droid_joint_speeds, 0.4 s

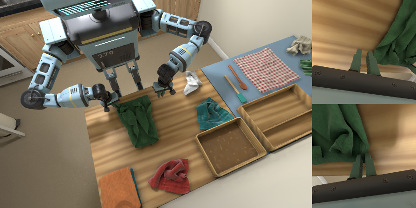R joints 95 43 -101 128 65 -69 89, 337 -112 816, 0 21 -98, -1 -98 -21, 9. L joints 111 50 -99 118 87 -72 68, 425 178 897, -1 -17 -99, 0 -99 17, 14. Torso joints 436. Base. Camera 888 6 1704, -45 13 -88, 37 93 -5

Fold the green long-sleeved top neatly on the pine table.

[-0.01, 0.03, 0.00, 0.00, -0.01, 0.01, -0.02, 0.94, 0.00, 0.00, 0.00, 0.00, 0.00, 0.00, 0.00, 0.87, 0.000, 0.000, 0.000, 0.000]
